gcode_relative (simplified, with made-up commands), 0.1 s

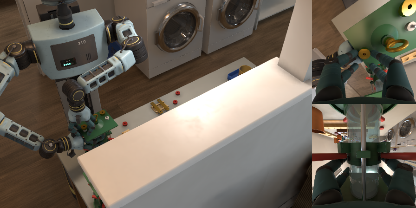R 414 -32 155, -16 95 -27, -99 -17 0, 70, tips 19 -42 131, 19 44 131, -19 40 131, -19 -39 131. L 439 -86 240, 0 0 -100, 34 94 0, 27, tips 18 21 131, 19 -21 131, -19 -21 131, -19 21 131. Base. Camera 1428 -197 1343, -64 29 -71, 42 91 -2

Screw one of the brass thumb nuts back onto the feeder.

T1 G91 G1 X0.0 Y0.0 Z0.0 A0.0 B0.0 C0.0 S54.7
T2 G91 G1 X0.0 Y0.0 Z0.0 A-0.2 B0.0 C-0.2 S21.5
